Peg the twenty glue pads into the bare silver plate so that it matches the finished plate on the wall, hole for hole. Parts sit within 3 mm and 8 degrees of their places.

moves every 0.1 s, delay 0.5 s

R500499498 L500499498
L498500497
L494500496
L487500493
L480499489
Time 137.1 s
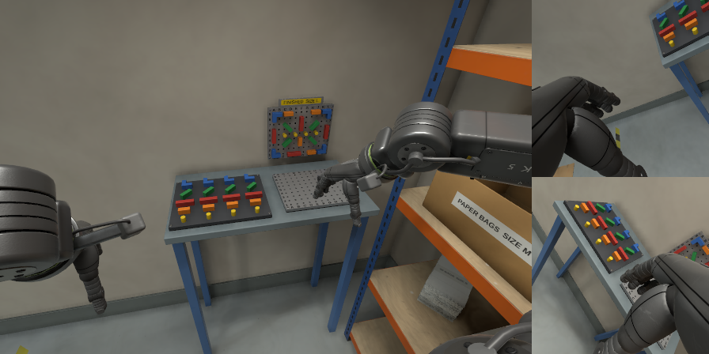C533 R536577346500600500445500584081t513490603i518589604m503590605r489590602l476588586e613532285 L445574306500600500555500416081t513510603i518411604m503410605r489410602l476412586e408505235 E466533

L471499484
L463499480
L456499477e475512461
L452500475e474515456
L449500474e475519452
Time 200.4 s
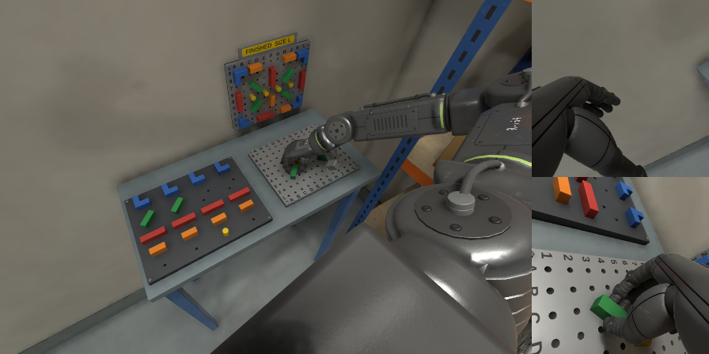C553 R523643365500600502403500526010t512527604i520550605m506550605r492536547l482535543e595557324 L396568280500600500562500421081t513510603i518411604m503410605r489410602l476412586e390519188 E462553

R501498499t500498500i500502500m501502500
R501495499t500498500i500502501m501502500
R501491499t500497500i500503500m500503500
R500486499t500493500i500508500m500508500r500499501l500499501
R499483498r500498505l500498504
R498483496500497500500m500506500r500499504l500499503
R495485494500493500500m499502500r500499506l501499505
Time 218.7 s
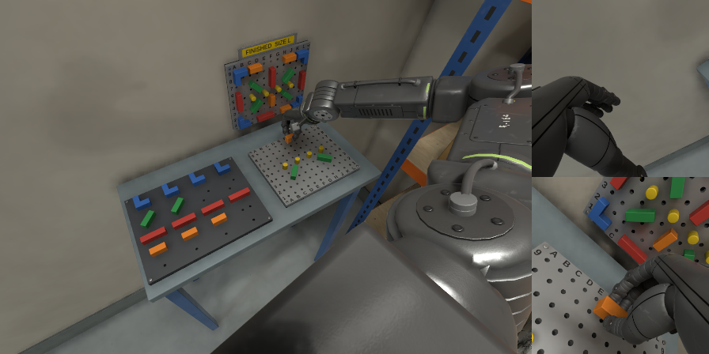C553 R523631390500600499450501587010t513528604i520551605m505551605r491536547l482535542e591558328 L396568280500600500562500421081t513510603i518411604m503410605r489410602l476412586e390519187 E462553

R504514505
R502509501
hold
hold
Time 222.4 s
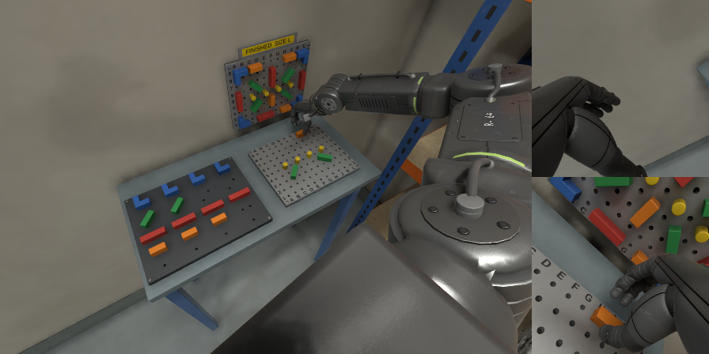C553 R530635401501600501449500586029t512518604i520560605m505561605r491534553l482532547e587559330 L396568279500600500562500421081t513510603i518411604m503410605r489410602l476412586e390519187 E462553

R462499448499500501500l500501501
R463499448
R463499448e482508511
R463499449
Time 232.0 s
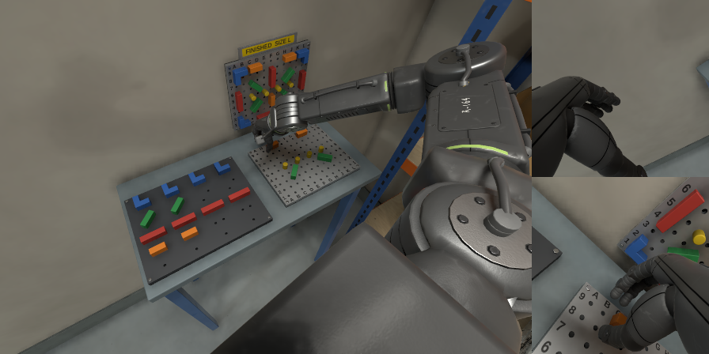C553 R501633380501600501449500586030t513518605i520560605m505561606r491535554l482533548e577555337 L396568279500600500562500421081t513510603i518411604m503410605r489410602l476412586e390519187 E462553

R462499445e456507512
R463500444e451510510
R463500444l500499500e448512508
R463499444e442508506
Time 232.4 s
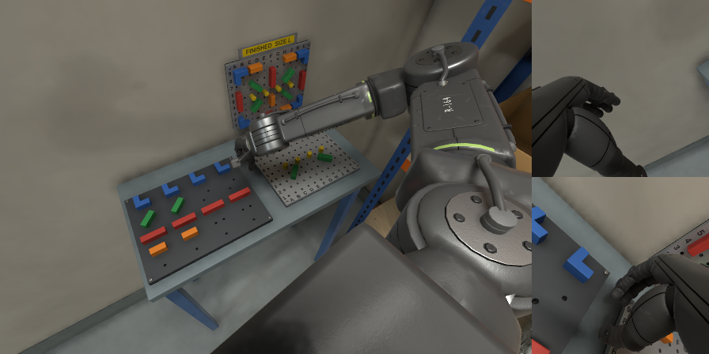C553 R489633362501600501449500586030t513518605i520560605m505561606r491534555l482533549e571557340 L396568279500600500562500421081t513510603i518411604m503410605r489410602l476412586e390519187 E462553

R463500446e434497504
R465501448e428488500
R470504454e432486496
R476506462499500500500e443488493
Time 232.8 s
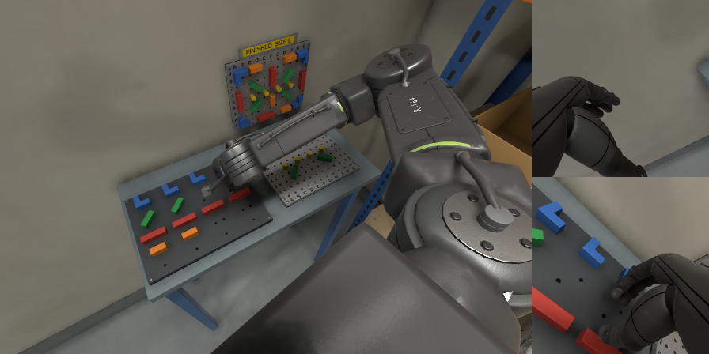C553 R478633347500600501450500586030t513518605i520560605m505561606r491534555l482533550e558560344 L396568279500600500562500421081t513510603i518411604m503410605r489410602l476412586e390519188 E461553

R483508472e457493492
R488508480e469496493
R493507488e478497494
R496506493e486498496
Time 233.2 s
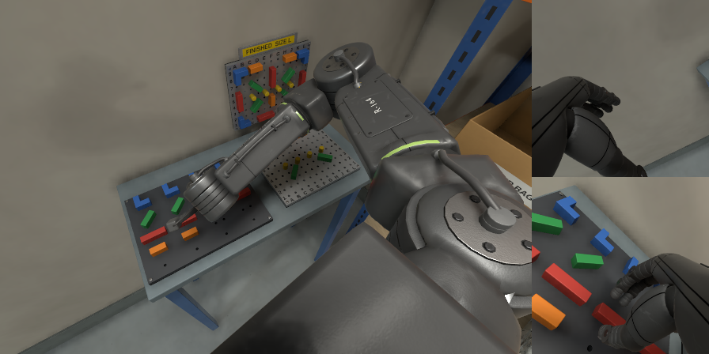C553 R465633330500600500450500586030t513518605i520560605m505561606r491534555l482532550e538560346 L396568279500600500562500421081t513510603i518411604m503410605r489410602l476412586e390519187 E461553

R499504497e491497497
hold
hold
hold
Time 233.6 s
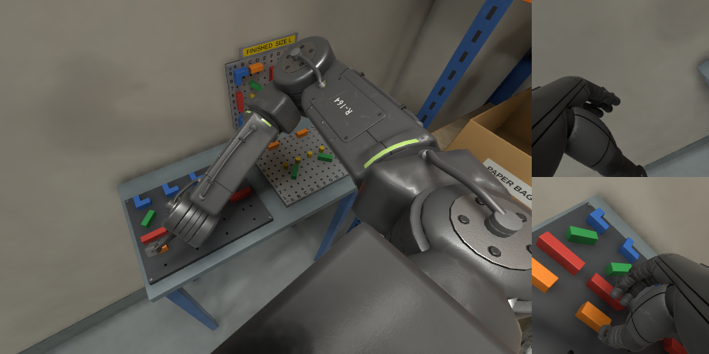C553 R458636319500600500450500586030t513518605i520560605m505561606r491534555l482532550e522557344 L396568279500600500562500421081t513510603i518411604m503410605r489410602l476412586e391519188 E462553

hold
hold
hold
R502500500
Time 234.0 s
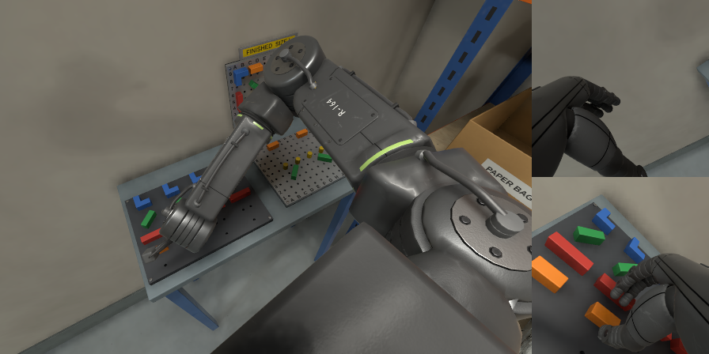C553 R457637317500600500450501586030t513518605i520560605m505561606r491534555l482532550e518557342 L396568279500600500562500421081t513510603i518411604m503410605r489410602l476412586e390519188 E462553

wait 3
R502506500t500503500i500497500m500496500e493499497
R502512500501501500500t500505500i500495500m500494500e488497496
R501514500t500505500e488500496
R501512499t500505500i500495500m500494500e492503497
R501508499t500504500i500495500m500494500e496505498
Rt500504500i500495500m500494500e499501500
Rt500505500i500495500m500494499
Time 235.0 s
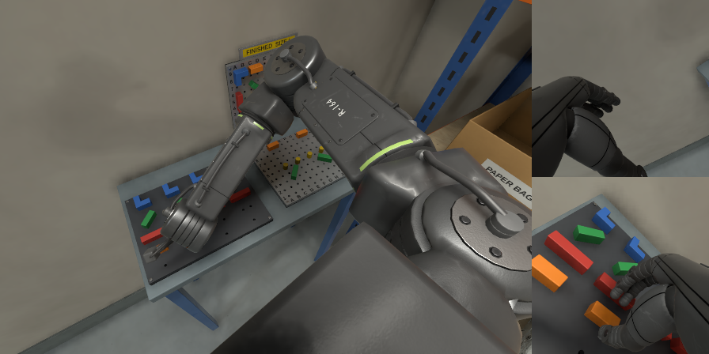C553 R457638318500600499450501586029t513518605i520560605m505560606r491534555l482532550e518556342 L396568279500600500562500421081t513510603i518411604m503410605r489410602l476412586e390519187 E462553

Rt500505500i500498500m500499499
Rt500503499i499498499m500496498
Rt501509497i499495498m499493497r500500498l500501499
Rt501515494i498491497m499489496l501500498
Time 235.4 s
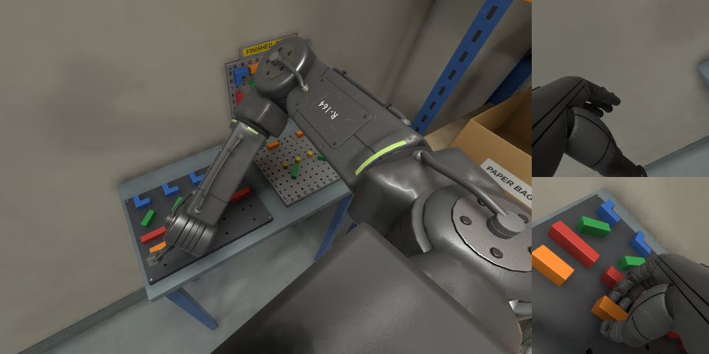C553 R458642318500600500450500587016t513524605i520554605m505553606r491534555l482532550e515557341 L396568279500600500562500421081t513510603i518411604m503410605r489410602l476412586e391519188 E462553

R501499500t502517494i499490497r500500497
R501497500l501501498
R501495499m499490495r500500498l501500498 L502499499
R501491499r500500498
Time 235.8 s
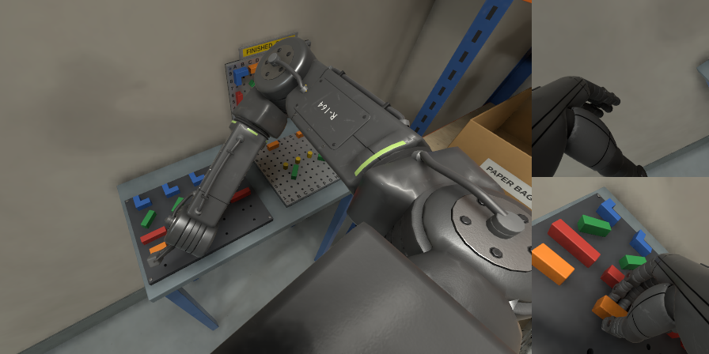C553 R458642318500600500450500587012t513527605i520552606m506552606r491534555l482532550e514557341 L396568279500600500562500421081t513510603i518411604m503410605r489410602l476412586e390519187 E462553

R502487500500499501500i498492497r500500498l500500498
R504483501500496501500
R507480504500493500500t501517494m500491496r500500498l500500498
R514478509500486500500
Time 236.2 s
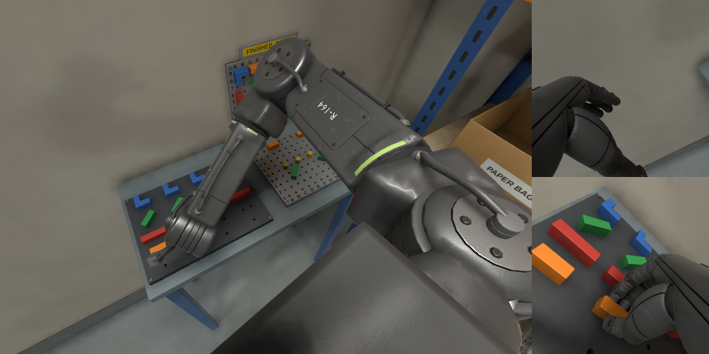C553 R458642318500600500450500587010t513528604i520550605m505550606r491534553l482533548e514556341 L396568279500600500562500421081t513510603i518411604m503410605r489410602l476412586e391519187 E462553

R522477515500481500500r500501498l500501498
R533480523500477500500e569482513
R543484528500475500500e590495509
R549490532500474500500e603507501
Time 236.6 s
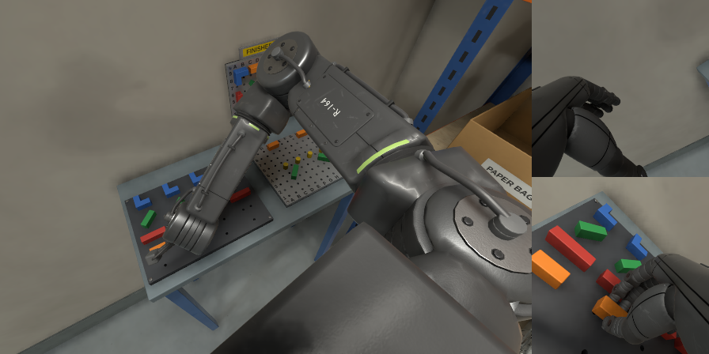C553 R458639318500600500449500586010t513528604i520550605m505550605r492534551l482533545e516554342 L396568279500600500562500421081t513510603i518411604m503410605r489410602l476412586e391519187 E462553

R551495533500474501500r500501499l500501499e607512491
R552498534500474501500e600512480
R552500535500474500500e590511472
R552500535500474500500e577508468
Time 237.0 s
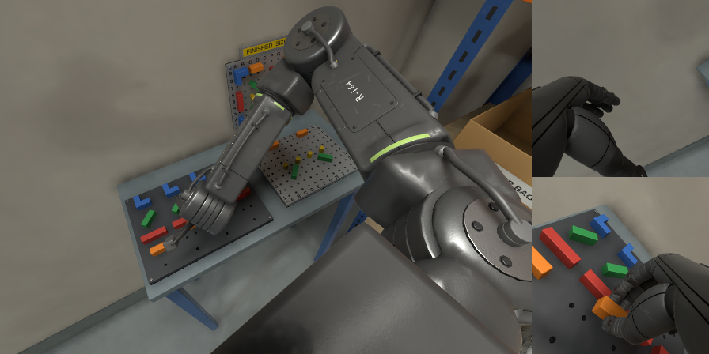C553 R464632322500600500435500576010t513528604i520550605m505550605r492534549l482534543e528547345 L396568279500600500562500421081t513510603i518411604m503410605r489410602l476412586e391519187 E462553

R551500535500475500500e565506467
R550499535500475500500e552504469
R550499535501474501500e541505471
R550499535501474501500
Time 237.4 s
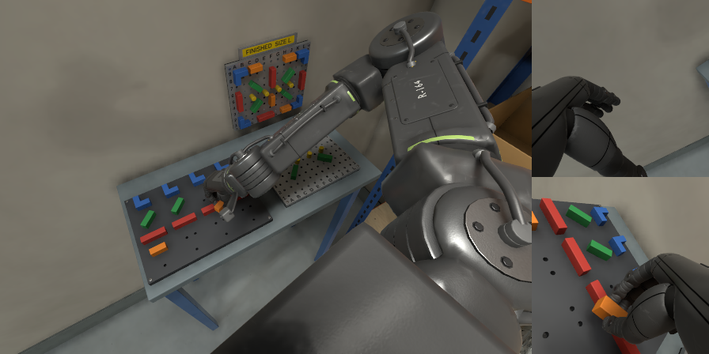C553 R479630332500600500416500554010t513528604i520550605m505550605r492535548l482535543e561550344 L396568279500600500562500421081t513510603i518411604m503410605r489410602l476412586e390520187 E461553

R550499535501474501500
R549499534500474501500
R549498533500473501500
R548500533500473501500
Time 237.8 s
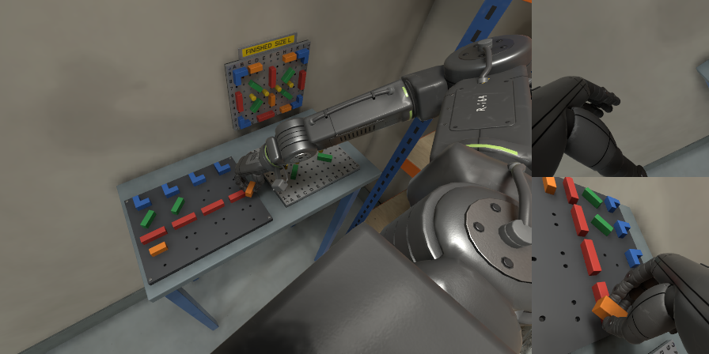C553 R493630342501600499405501531010t513528604i520550605m505550605r492535547l482535542e584552333 L396568279500600500562500421081t513510603i518411604m503410605r489410602l476412586e390519187 E462553

R548503532500473501500
R542508529500473501500
R536512524500474500500
R526515517500478500500
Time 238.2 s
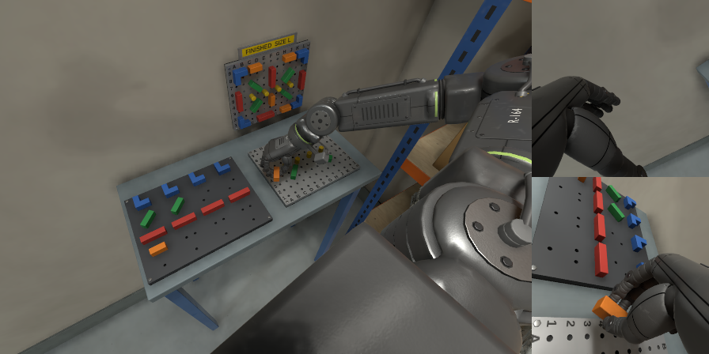C553 R512630355501600500400501500010t513528604i520550605m505550605r492535547l482535542e593553326 L396568279500600500562500421081t513510603i518411604m503410605r489410602l476412586e390519187 E462553

R519516512501483499500
R511516506
R507514503501494499500
R503509500
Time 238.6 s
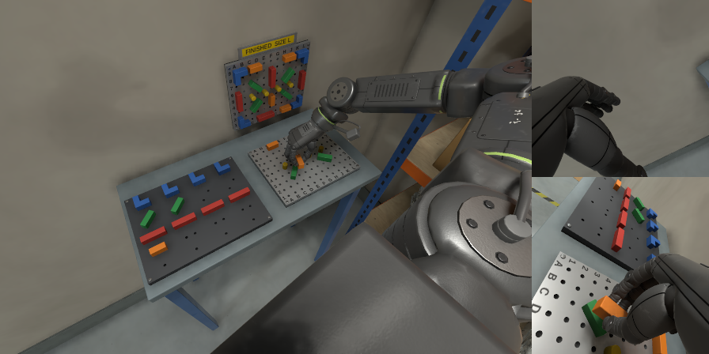C553 R527631366499600499404499471010t513528604i520550605m505550605r492535547l482535542e592554326 L396568279500600500562500421081t513510603i518411604m503410605r489410602l476412586e390519187 E462553

hold
R500501499
hold
hold
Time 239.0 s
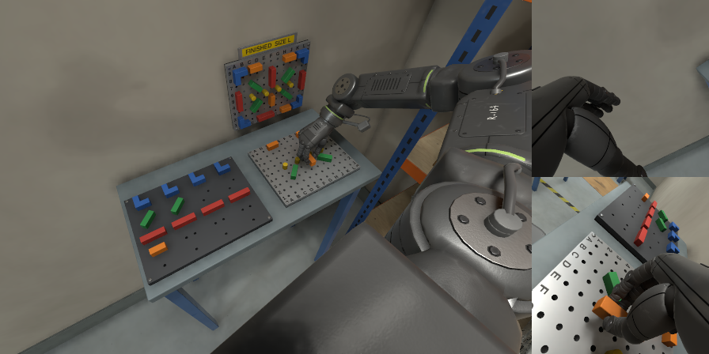C553 R535637371499600499412499452010t513528604i520550605m505550605r492535547l482535542e587555331 L396568279500600500562500421081t513510603i518411604m503410605r489410602l476412586e390519187 E462553

hold
hold
hold
R499499498
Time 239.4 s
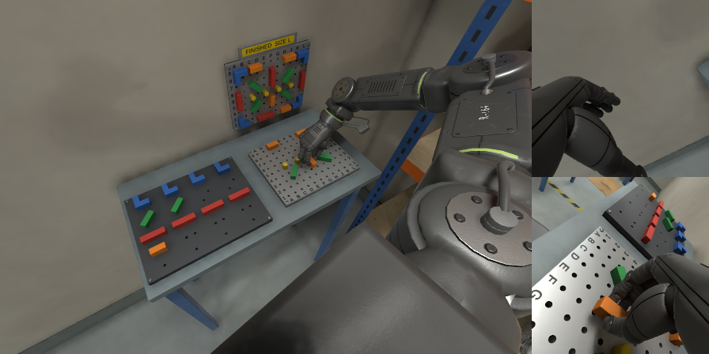C553 R536639372500600500414500450010t513528604i520550605m505550605r492535547l482535542e585556332 L396568279500600500562500421081t513510603i518411604m503410605r489410602l476412586e390519187 E462553

hold
hold
Rm499492497r500501499
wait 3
R499500498500500499500
R499502498501499499500
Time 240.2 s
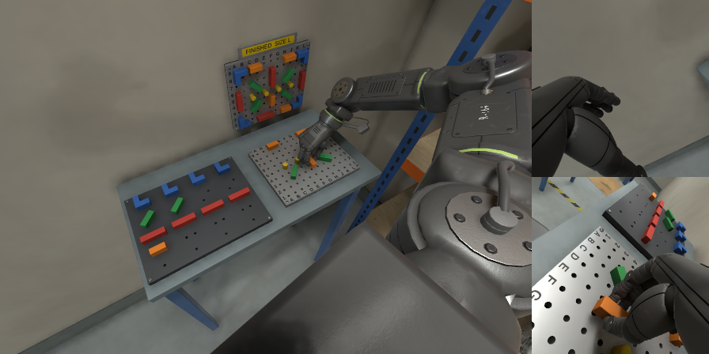C553 R535639372500600500414500450010t513528604i520550605m505550605r492535547l482535542e585556332 L396568279500600500562500421081t513510603i518411604m503410605r489410602l476412586e390519187 E462553

R499505498
R500506499
R500507499500500499500
R500507499
R500505499
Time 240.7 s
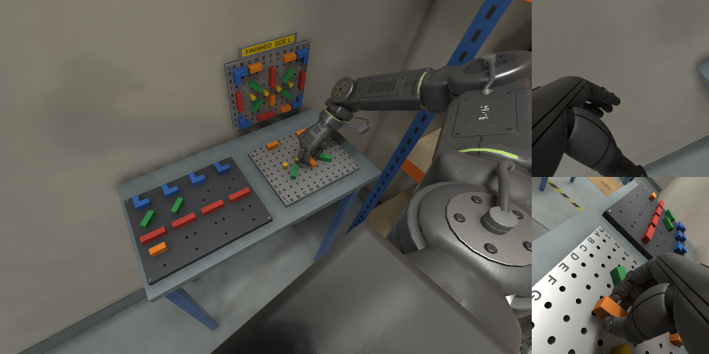C553 R535639372500600500414500450010t513528604i520550605m505550606r492536547l482535542e585556332 L396568279500600500562500421081t513510603i518411604m503410605r489410602l476412586e390519187 E462553

hold
hold
Rt500516494
Rt500508498i499496499m500496499
